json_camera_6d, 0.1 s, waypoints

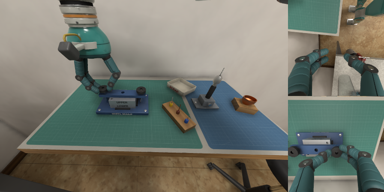R -123 -28 287, -1 78 63, -100 1 -3, 19, tips 0 -19 145, 12 16 146, -12 19 147. L -338 17 148, 0 76 65, 2 65 -76, 38, tips 0 28 145, 12 -27 147, -12 -27 147. Base. Head 0 40. Camera 240, 0 -76 -64
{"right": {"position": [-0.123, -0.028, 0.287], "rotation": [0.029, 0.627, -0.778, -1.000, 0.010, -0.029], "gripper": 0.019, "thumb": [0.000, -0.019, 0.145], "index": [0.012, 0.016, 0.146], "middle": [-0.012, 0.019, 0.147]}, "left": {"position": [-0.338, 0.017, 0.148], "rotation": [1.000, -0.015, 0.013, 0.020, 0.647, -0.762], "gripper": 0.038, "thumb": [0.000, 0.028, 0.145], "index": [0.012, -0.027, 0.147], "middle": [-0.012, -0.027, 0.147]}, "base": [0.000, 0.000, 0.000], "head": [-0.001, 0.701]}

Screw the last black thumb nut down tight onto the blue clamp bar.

{"right": {"position": [-0.123, -0.030, 0.290], "rotation": [-0.618, 0.491, -0.614, -0.786, -0.393, 0.476], "gripper": 0.005, "thumb": [0.000, -0.006, 0.140], "index": [0.012, 0.006, 0.142], "middle": [-0.012, 0.007, 0.143]}, "left": {"position": [-0.337, 0.016, 0.149], "rotation": [1.000, -0.011, 0.009, 0.014, 0.646, -0.763], "gripper": 0.039, "thumb": [0.000, 0.028, 0.145], "index": [0.012, -0.027, 0.146], "middle": [-0.012, -0.027, 0.147]}, "base": [0.000, 0.000, 0.000], "head": [-0.004, 0.697]}
